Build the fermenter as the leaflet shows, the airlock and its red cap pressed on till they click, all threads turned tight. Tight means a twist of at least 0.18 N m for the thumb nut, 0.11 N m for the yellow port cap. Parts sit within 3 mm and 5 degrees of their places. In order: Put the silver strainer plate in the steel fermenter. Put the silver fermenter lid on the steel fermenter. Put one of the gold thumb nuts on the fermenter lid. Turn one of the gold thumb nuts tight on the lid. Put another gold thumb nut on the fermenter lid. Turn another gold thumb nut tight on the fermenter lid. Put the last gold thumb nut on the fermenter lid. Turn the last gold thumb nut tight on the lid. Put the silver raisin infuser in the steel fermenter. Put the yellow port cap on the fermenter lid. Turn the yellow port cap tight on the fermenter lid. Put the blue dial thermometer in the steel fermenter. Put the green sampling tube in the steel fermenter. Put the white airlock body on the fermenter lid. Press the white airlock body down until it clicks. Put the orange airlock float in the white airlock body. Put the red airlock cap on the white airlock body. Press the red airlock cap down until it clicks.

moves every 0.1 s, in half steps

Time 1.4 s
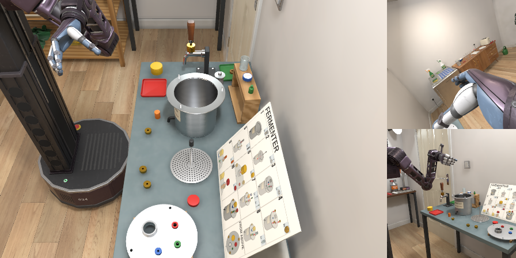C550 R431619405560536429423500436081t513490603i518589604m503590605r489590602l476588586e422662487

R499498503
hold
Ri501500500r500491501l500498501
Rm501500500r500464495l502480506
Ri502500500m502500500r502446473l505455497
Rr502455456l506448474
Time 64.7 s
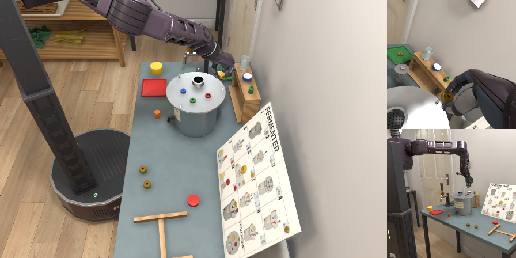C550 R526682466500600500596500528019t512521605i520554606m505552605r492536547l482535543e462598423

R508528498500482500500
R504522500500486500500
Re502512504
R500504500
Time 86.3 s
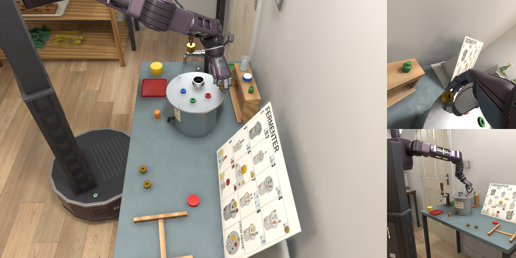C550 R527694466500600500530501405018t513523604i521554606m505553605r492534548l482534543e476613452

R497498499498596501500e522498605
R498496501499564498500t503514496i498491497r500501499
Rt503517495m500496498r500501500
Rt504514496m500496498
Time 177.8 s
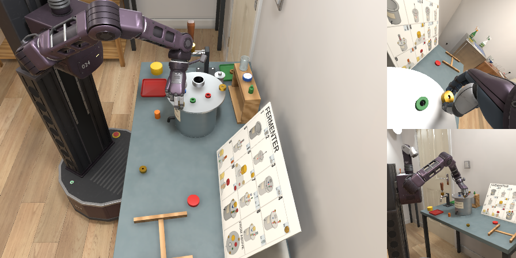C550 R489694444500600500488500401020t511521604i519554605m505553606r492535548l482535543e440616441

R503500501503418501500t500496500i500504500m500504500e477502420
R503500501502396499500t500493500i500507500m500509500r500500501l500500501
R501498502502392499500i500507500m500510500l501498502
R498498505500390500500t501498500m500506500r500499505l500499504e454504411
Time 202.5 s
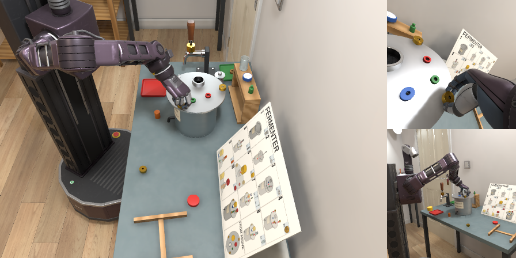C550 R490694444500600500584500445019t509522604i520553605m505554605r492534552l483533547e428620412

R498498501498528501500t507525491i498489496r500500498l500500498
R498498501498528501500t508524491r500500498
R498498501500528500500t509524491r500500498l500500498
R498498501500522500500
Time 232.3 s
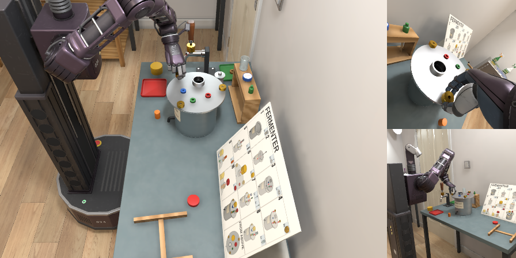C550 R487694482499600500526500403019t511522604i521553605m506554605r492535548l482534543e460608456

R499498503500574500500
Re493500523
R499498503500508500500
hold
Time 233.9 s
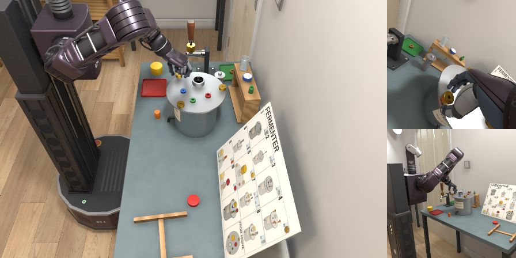C550 R487694483500600500600500499034t512516604i520563606m506563605r492534554l482533548e459609431

R497500504500388500500r500500501l501500502e491558371
R499500503500390500500e488570379
R500500500500392500500e482554409
R500500500500402500500
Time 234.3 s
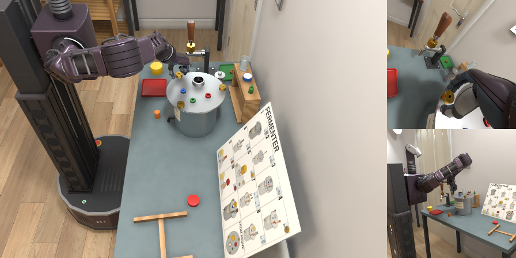C550 R486694482500600499574501567034t512516604i520563606m506563605r492534555l482533550e457620409

R499498503502416499500
R501498506502430499500e498524479
R502498504502452499500
hold
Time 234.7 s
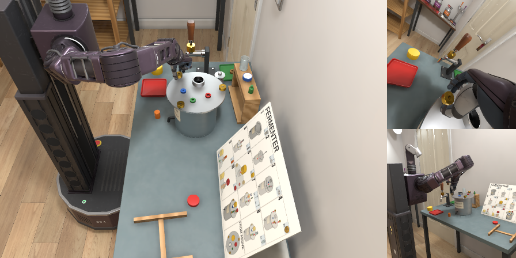C550 R487694483500600500541500591034t512516604i520563606m506563605r492534555l482533550e456624404

hold
hold
Rt500504500i500494500m500495500
R499498503500502500500e502510495
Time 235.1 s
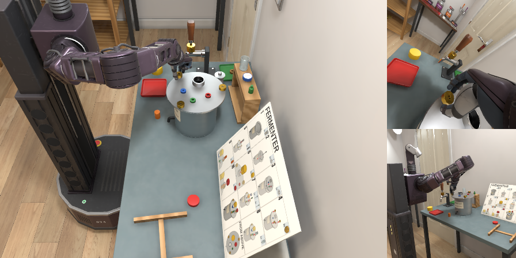C550 R487694483500600500541500591030t512517604i520560606m506561605r492534555l482533550e456625404

Rt500504500i500494500m500494500e503514492
R498500501500502500500t500504501i500493500m500494500
R498500501500504500500t500504500i500494500m500494500
R499500503499506498500t500502500i500493500m500494500e499504498
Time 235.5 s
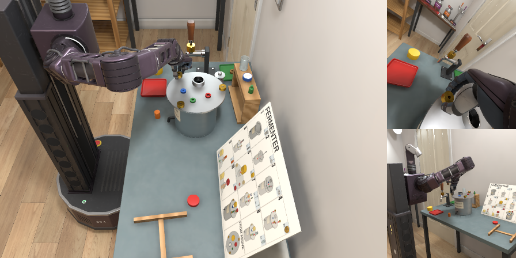C550 R487694483500600500543500590022t513520605i520554606m506555606r492534555l482533550e456626403

R499500503499508498500t500504499i500497499m499498499e500502500
R498500501500510500500t501512497i499494498m499496498r500500499l500500499e498498501
R500500500500516500500t502519494i499492496m499493496r500500497l500500498
R498500501500528500500t502520494i498491497m500492496
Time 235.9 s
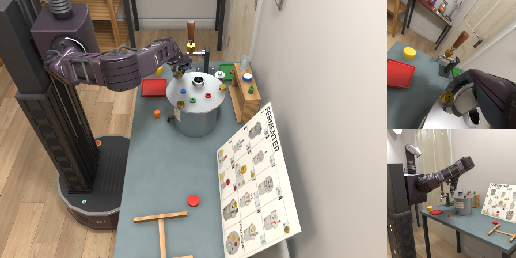C550 R487694483500600500551500586019t512522604i520553605m505554605r492534553l482533549e456626403

R498500501498554501500i498490496m500491496l501500498e507506505
R499500503498580501500i498490497r500500498l501500498
R501498502500598500500m499490496r500500498
R501498502500604500500r500500498l500500498
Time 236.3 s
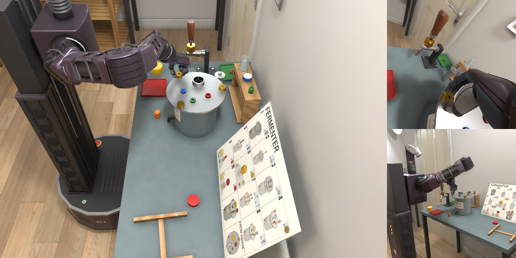C550 R487694483500600499588501548019t512522604i520553605m505554605r492534551l483533546e459626407

R501498502500608500500e531464587
R498498501500606500500r499500498l500500498e513424618
R498498501499608498500e493398646
R498498501499608498500e480408650
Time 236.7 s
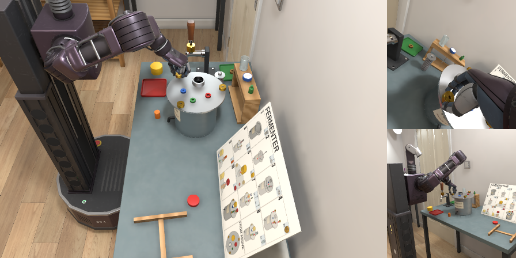C550 R487694483499600500599501488018t512522604i520552605m505554605r492534549l482533545e462614428

R499498498499610498500r500501498l500501499e483446629
R497498499500606500500e485472607
R497498499500606500500e488486595
R498498501500606500500
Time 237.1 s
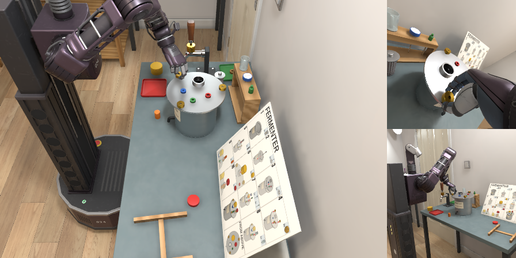C550 R487694482500600500558500419018t512522604i520552605m505554605r492535548l482534544e459606451

R498498501500606500500e508518554
R498498501500602500500e501514553
R496498502500572500500e494504543
R497498504500534500500
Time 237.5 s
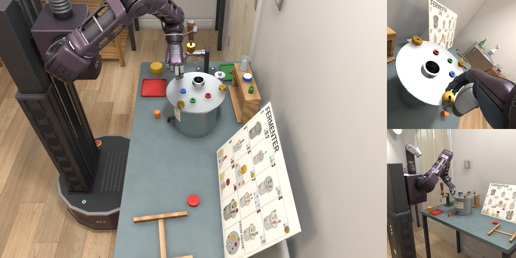C550 R487694482500600500503500400018t511522604i520552606m505554605r492535548l482534544e459609461

hold
hold
R496498502500494500500t504516496i498491497m500492497r500501499l500501499
R496498502500486500500t501507499i499496499m500496499
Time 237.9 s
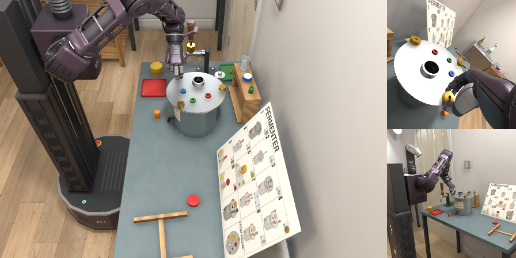C550 R487694482500600500504500400019t512522604i520552606m505554605r492535547l482535543e459609462

R498498501501452502500t500499500i500501500m500501500r500499500l500500501e508502467
R499498503500416500500t499497500i500503500m500503500r500499501l500499501
R501500502500394500500t499495500i500504500m500505500
R498500501500388500500t499493500i500510500m500508500r500500502l500500501e482472453
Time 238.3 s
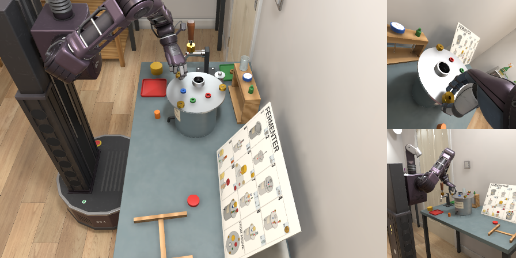C550 R487694482500600500548500413025t512519605i520555606m505557605r492534548l482534544e459607455

R496500502500388500500i500508500r500501504l500500501
R496498502500388500500t501499500m501504500r500499504l501499504e504506403
R499500503500388500500i500501500r500500502l500500503e517536374
R501500502502390499500r500500502l500500503
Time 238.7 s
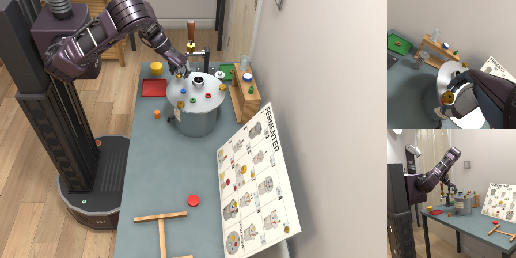C550 R487694483499600500598501480035t512515605i520563606m505563606r492534552l482534547e459607437

R501500502502388499500r500500502l500500502e500548371
R497498504500388500500e492558370
R499500503500390500500r500500502e490570378
R500500500500392500500r500500502l500500501e482556409
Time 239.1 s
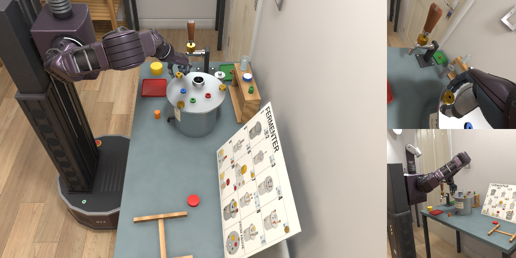C550 R486694483499600499585501553034t513516605i520563606m506563606r492534554l482533549e458618413

R500500500500404500500
R499500503502418499500
R500498504502430499500e498524477
R502498504502452499500
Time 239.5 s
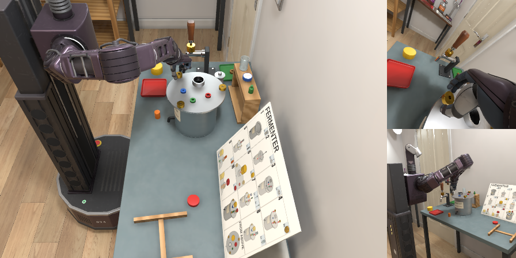C550 R486694483500600500545500589034t513516605i520563606m506563606r492534555l482533550e455622405

hold
hold
hold
Rt500505500i500493500m500495500
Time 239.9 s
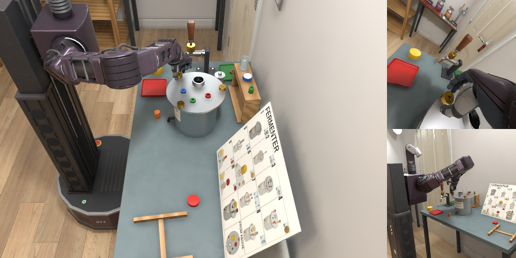C550 R487694483500600500541500591034t513516605i520563606m506563606r492534555l482533550e456625404

R498498501500502500500e500508496
Rt500505500i500493500m500494500e501512493
R499498503500502500500t500502500i500493500m500494500
R499500503499504498500t500499500i500493500m500494500e501508497
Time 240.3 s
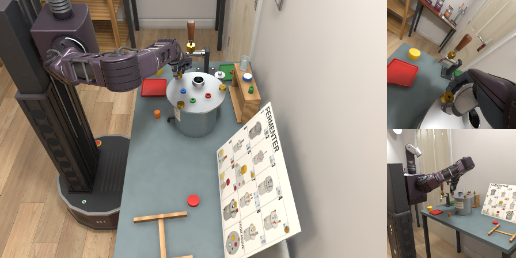C550 R487694483500600500542500591023t513519605i520554606m506556606r492534555l482533550e456626403

R499500503499506498500i500492500m500494500
R498500501500508500500i499498499m500494500
R498500501500510500500t501508499i499495498m500498499
R498500501500518500500t501515497i498493497m499496497r500500498l501500499
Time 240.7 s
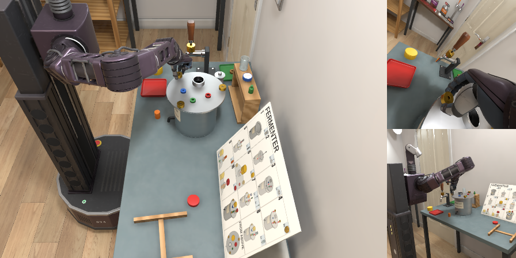C550 R487694483500600500546500589022t512518605i520552606m506553606r492534555l482533550e456626403

R497500499498528501500t502521494i498489496m499493495l501500498
R497500499498554501500t502520494i498489496m499491496r500500497e507508505
R500500500498578501500i498488496l500500498
R500500500500598500500t503517495m500490496r500500498l500500498
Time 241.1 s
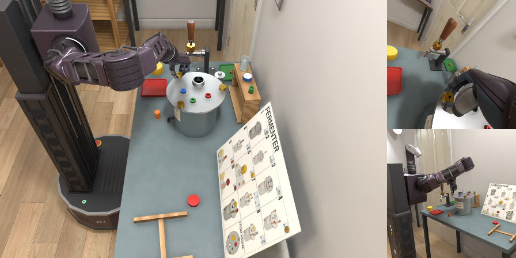C550 R487694483499600499578501563018t512522604i521552606m505554605r492534552l482533547e457627404

R500500500499604498500r500500498e532482562
R498500501499606498500r500500498l500500498e530460590
R498498501499606498500e516426619
R498500501500608500500r500500498l500501498e495402645
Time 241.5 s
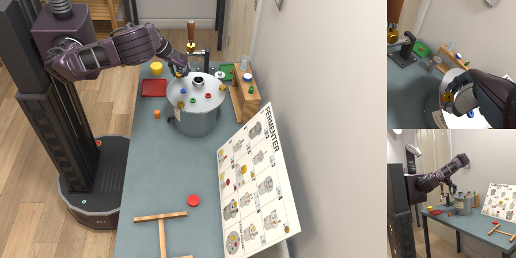C550 R487694483500600500600500496018t512522604i521552606m506553605r492534550l482533545e463620421

R498498501500608500500e480410650
R498498501500608500500e483448626
R497498499498606501500r500501498l500501499e486474609
R497498499498606501500e488486595
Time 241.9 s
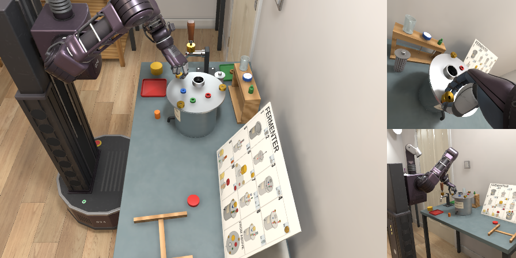C550 R487694482499600500578501437018t512521604i521551606m506553605r492534549l482535544e460607446

R498498501499606498500
R496498502499606498500e508516554
R496498502500602500500r499501499l500500499e503514552
R497498504501572502500e495504540
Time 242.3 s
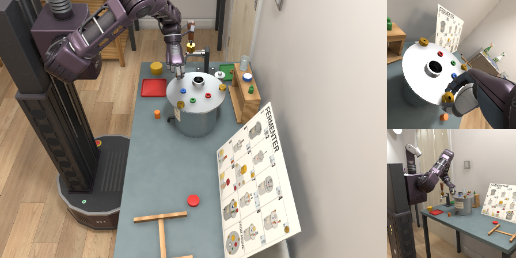C550 R487694482500600500510500400018t511521604i521551606m506553605r492535547l482535543e460609459

R497498504500534500500
hold
R497498504
Rt505518495r500501500
Rt503511498i498494498m499494498
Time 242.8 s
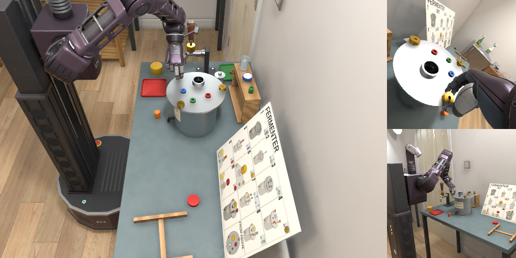C550 R487694482500600500502500400018t511521604i521551606m506553605r491536547l482535542e459609462

R497498504500494500500t500502500i500499500m500499500r500499500
R497498504501476502500t499498500i500502500m500502500r500499500e505500482
R496500502501438502500t500496500i500503500m500504500e508500458
R498500501502406499500t500492499i500510499m500508499r500500501l500500501
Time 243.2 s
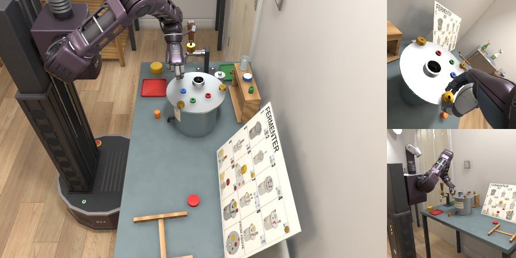C550 R487694482499600500520500402023t512519605i521554606m506556606r491535547l482535542e460609458

R501500502502392499500i500511499m500508500r500499503l500499503e484474454
R499498503500388500500t501498500i499509499m500505500l501497504
R497500504498388501500i499503500r500499506l500499504e492488428
R496500502500388500500t501502501i499499500l500500502e510518393
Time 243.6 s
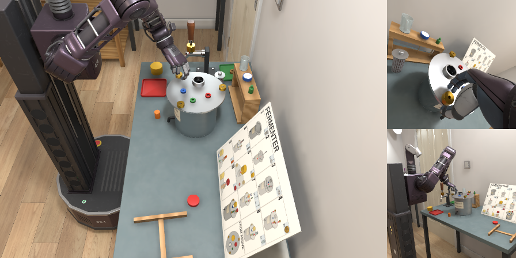C550 R487694483499600500575500434037t512514604i520564605m505563605r492534550l482533545e457605448

R498500501502388499500l500500501e513534376
R500500500502388499500t500501500r500500502l501500501
R499500503500390500500r500500502e496548373
R499500503500390500500l500500501e491564373
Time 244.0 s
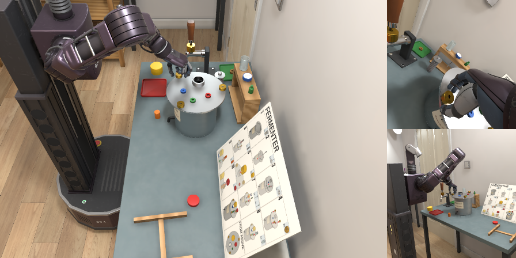C550 R487694483500600500600500505035t513515605i520563605m505563605r492534554l482533547e458612424

R499500503500390500500l500500501e488570384
R500500500500394500500l500500501
R499500503500408500500l500500501e483518455
R502498504502422499500l500500501
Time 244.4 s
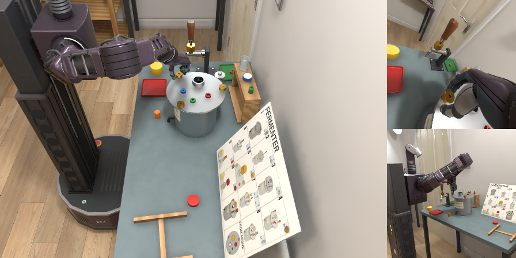C550 R486694482500600499571501570034t512516605i520563605m505563605r492534555l482533549e456620407

R502498504502436499500e500528478
R503498501502460499500
R500500500500482500500
hold
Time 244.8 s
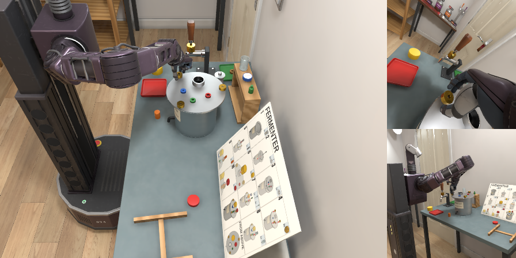C550 R487694483500600500541500591034t512516604i520563605m505563605r492534555l482533549e456625404

hold
Rt500501500i500499500m500498500
Rt500505500i500495500m500495500
R498500501500502500500m500495500e501510493
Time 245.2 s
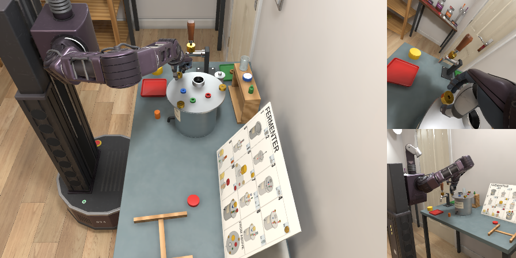C550 R487694483500600500540500591033t512516605i520562605m505562605r492534555l482533549e456625404

Rt500505500i500495500m500495500e501516488
R499498503500504500500t500504500i500495500m500494500
R499498503500504500500t500499500i500495500m500495500
R497498504500506500500t500499500i500495500m500494500
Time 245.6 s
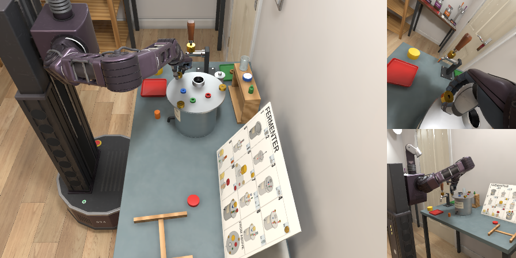C550 R487694483500600500542500591022t512520605i520555605m505555606r492534555l482533549e456626403

R497500504500506500500i500494500m500499500
R498500501500510500500t501507499i500498500m500498499
R498500501500518500500t501513498i500497499m500496498r500500498l501500499
R498500501500530500500t502516496i499496498m500494497l501500498e501498502
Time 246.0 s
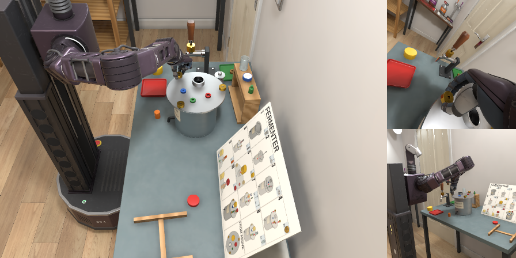C550 R487694483500600500549500587020t512521605i520554606m506554606r492534555l482533549e456625404

R496500502498554501500r500500497e508516498
R498500501497578499500t503516496i499492498m499491497l501500498
R499500503499596498500t503516495i499491497m499490496r500500498l500500498
R499500503499604498500t503518495i498489497m499489496r500500498e532486562
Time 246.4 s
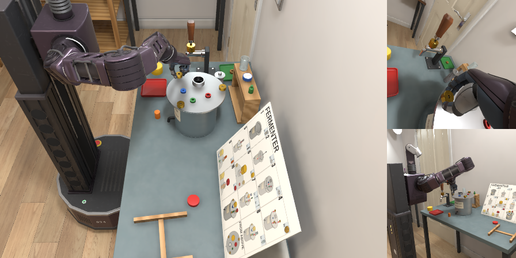C550 R487694482500600499583501556019t512522604i521554606m505553606r492534552l483533547e459627406

R499500503500608500500r500500498l500500498e530460590
R497500504500608500500t504519494r500500498e515424622
R497500504500606500500r500500498l500501498e495400645
R498498501497608499500e480408650
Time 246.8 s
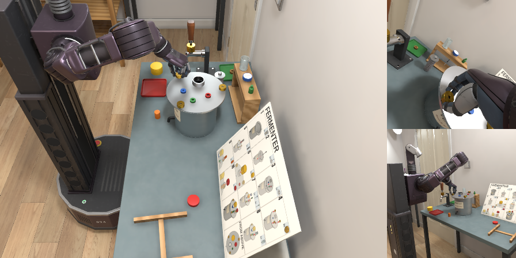C550 R487694483499600501599501487018t511522604i520553606m505553605r492534550l482534545e462614428

R498498501497608499500r500501498e483446630
R498498501498610501500e486470613
R498498501500608500500e487484597
R499498503500608500500t504519494r500501499l500501499
